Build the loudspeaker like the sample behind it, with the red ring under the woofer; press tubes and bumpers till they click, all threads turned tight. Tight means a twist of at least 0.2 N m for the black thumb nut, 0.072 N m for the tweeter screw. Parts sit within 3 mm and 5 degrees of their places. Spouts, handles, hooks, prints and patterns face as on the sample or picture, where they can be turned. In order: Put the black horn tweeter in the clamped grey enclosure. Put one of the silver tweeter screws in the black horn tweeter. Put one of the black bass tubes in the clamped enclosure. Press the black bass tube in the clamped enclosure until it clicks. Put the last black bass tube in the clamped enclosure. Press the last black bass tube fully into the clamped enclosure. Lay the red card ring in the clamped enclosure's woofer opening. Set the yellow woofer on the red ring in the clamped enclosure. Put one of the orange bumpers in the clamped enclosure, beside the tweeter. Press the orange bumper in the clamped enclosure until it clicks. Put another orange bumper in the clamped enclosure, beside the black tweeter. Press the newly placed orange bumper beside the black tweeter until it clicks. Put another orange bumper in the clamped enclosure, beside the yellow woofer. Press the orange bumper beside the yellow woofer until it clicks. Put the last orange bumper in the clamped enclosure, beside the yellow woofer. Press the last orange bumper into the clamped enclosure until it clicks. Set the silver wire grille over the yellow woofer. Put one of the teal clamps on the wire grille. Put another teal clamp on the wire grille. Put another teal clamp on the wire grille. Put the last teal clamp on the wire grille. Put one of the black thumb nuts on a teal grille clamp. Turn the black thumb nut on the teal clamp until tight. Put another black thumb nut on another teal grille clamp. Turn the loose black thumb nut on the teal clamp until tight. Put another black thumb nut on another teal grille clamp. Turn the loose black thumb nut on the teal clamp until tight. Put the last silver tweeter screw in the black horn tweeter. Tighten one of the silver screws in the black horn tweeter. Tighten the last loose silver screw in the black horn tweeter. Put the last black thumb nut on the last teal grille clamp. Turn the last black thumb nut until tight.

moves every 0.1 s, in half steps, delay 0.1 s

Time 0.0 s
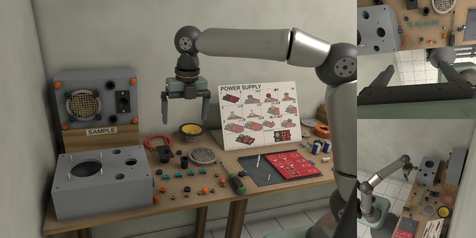C527 R509590429500600500596500527110e596536404

hold
R500496500
R500488500e500488500
R500476500e500474500
R500466500e500464500
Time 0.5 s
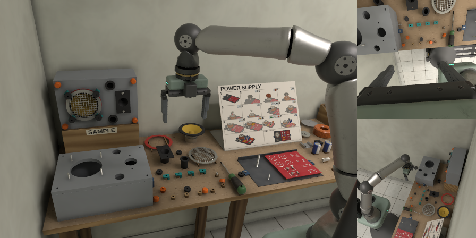C527 R509587429500600500596500527110e596534404

R500456500e500460500
R500450500e500460500
R500456500e500460500
R500458500e500460500
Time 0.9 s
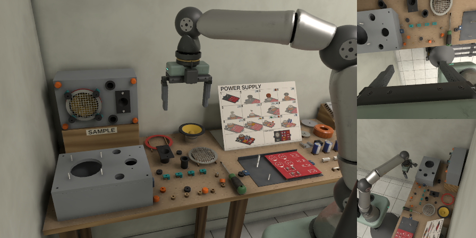C527 R509576429500600500596500527110e596525404

R500458500e500460500
R500462500e500460500
R500464500e500460500
R500462500e500460500
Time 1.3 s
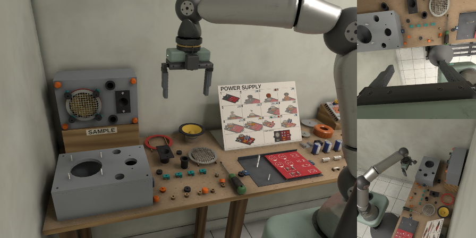C527 R509568429500600500596500527110e596518404

R500460500e500460500
R500460500e500460500
R500462500e500460500
R500462500e500460500
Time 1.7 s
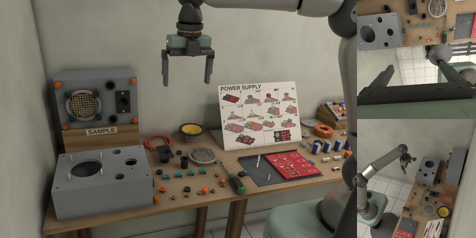C527 R509559429500600500596500527110e596509404

R500460500e500460500
R500460500e500460500
R500462500e500460500
R500468500e500460500
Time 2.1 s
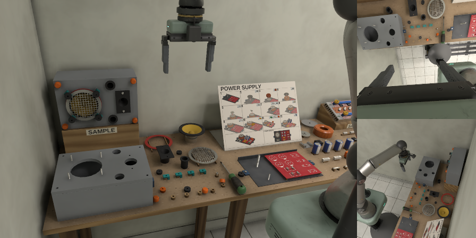C527 R509550429500600500596500527110e596500404

R500480500e500468500
R500492500e500484500
hold
hold
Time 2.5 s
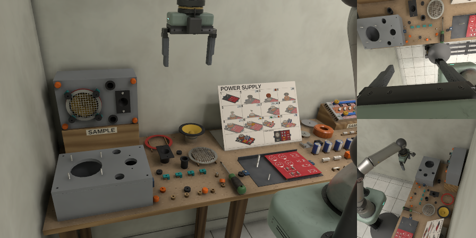C527 R509547429500600500596500527110e596493404

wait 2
B500500502
B500500508
B500501517
B500502527
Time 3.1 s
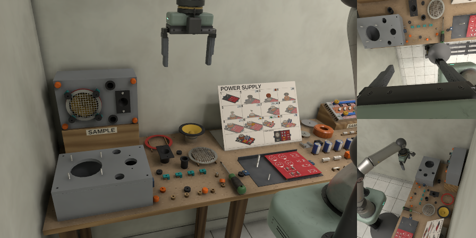C527 R508547427500600500596500529110e595493403

B500502536
B500503545
B500503552
B501504559
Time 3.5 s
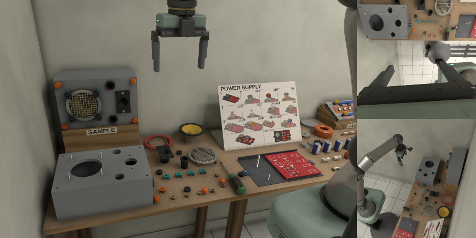C527 R503547414500600500592500539110e592493400

B501504565
B500504570
B501504574
B502505577
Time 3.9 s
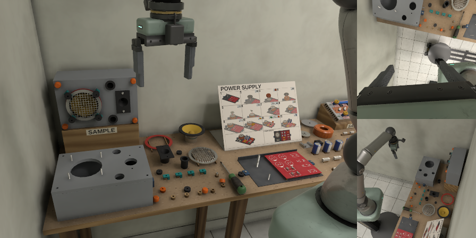C527 R495547388500600500583500556110e586493392

B502505577
B502505578
B502505577
B503504575
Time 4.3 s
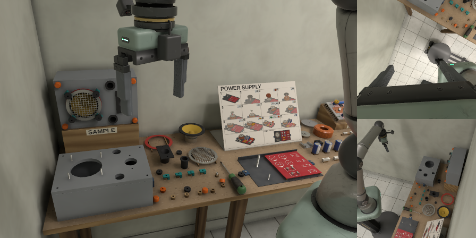C527 R494547353500600500564500576110e579493379

B503503572
B503503568
B502503562
B502503555
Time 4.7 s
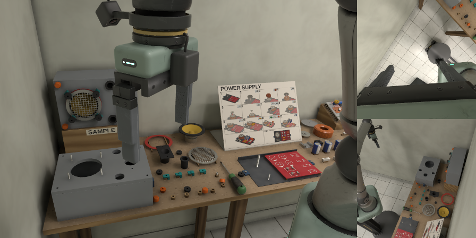C527 R499547325500600500546500589110e577493369

B503502548
B502501541
B500501532
B500500523
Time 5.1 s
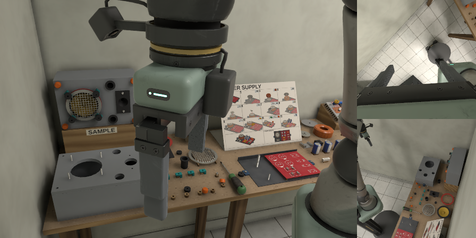C527 R505547309500600500534500594110e577493365

B500499513
hold
hold
hold
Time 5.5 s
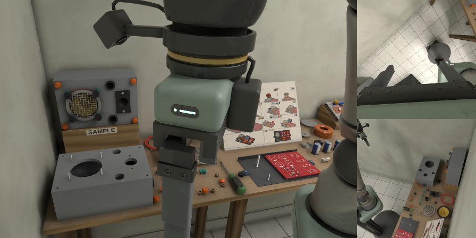C527 R509547304500600500530500595110e577493363

hold
hold
R500488503
R498476513500504500500
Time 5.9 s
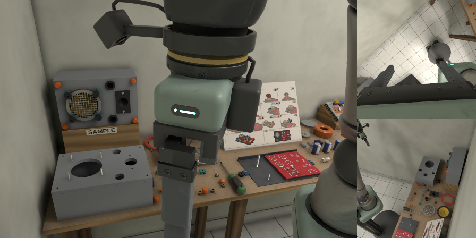C527 R509547304500600500530500595110e577493363

R497476541500514500500
R493486569500522500500
R491502590500524500500
R491518599500522500495
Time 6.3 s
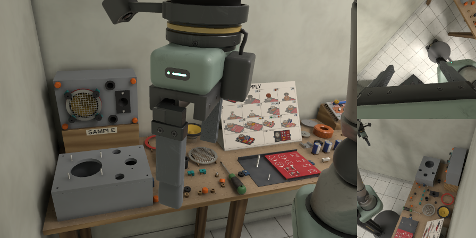C527 R508542313500600500539500592110e581492366

R491528599500518500500
R491534599500514500489
R491538599501514499500
R491538596501514499489
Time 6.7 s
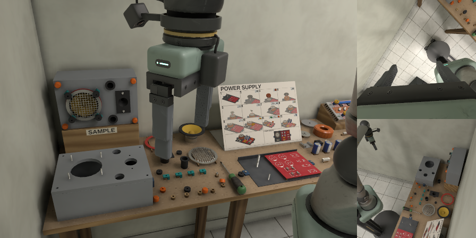C527 R506549338500600500553500585094e590489372

R490540594500512500500
R492542595501512501491
R492544595501512501500
R491544593500510500490
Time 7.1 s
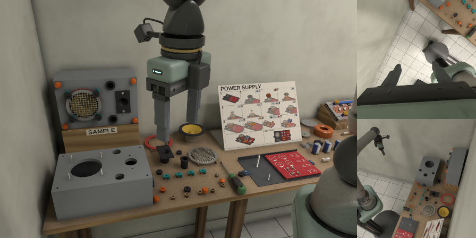C527 R504557357500600500560500580074e592489374

R490546594500510500500
R490546592500510500500
R491548590501510499500
R493548592503510500500
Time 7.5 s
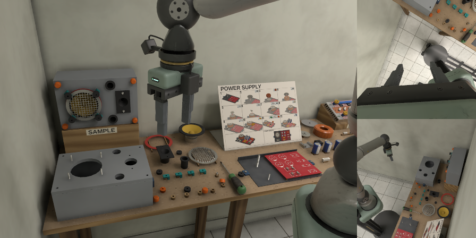C527 R502569380500600499567500574064e589489378

R491548590501510501500
R491550590500510500500
R491552590500510500500
R491552590501510501500
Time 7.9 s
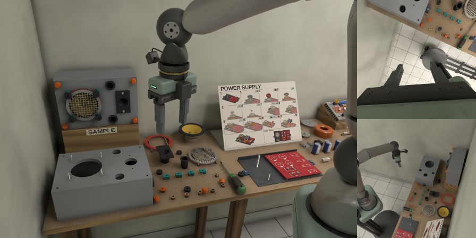C527 R500580401500600500573500568064e582491383

R493552589501510501500
R491554587500510500500
R491556587500510500500
R491556587500512500500
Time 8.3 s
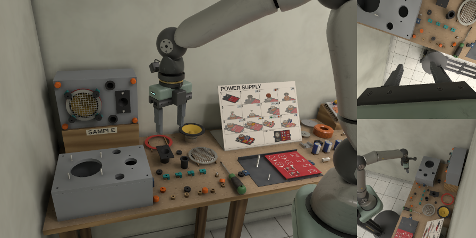C527 R499591418500600500577500563064e575494389

R491556587501512501500
R493556586501510501500
R491558585500510500500
R491560585500510500500
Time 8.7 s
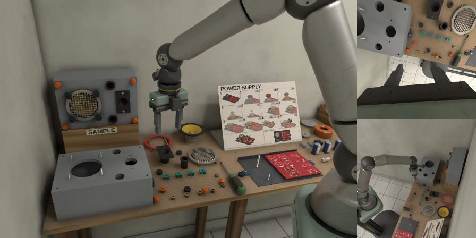C527 R497605440500600499583500556064e563503402

R493562583501512501500
R493562580501512501500
R490564580501512499500
R492568579501514499500
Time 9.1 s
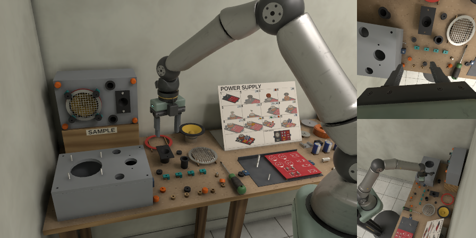C527 R495619459500600500588500548064e554514413

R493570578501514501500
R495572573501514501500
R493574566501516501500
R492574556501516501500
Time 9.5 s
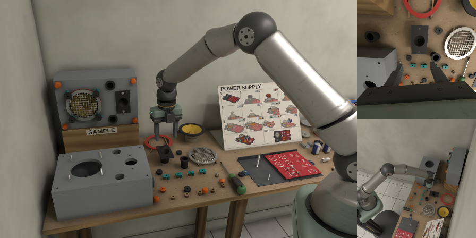C527 R493635476500600500593500538064e547529425

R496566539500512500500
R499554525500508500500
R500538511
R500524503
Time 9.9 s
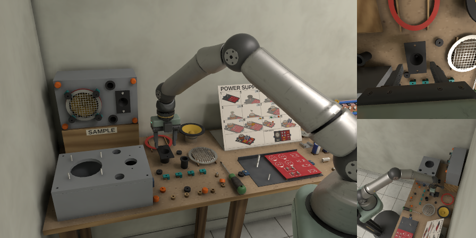C527 R493649484500600500595500530064e544540430

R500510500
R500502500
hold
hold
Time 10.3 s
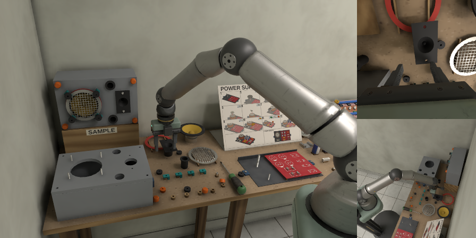C527 R493651484500600500595500530064e544540431

R500486500
R500470497500500500495
R502444490
R505424485500502500486
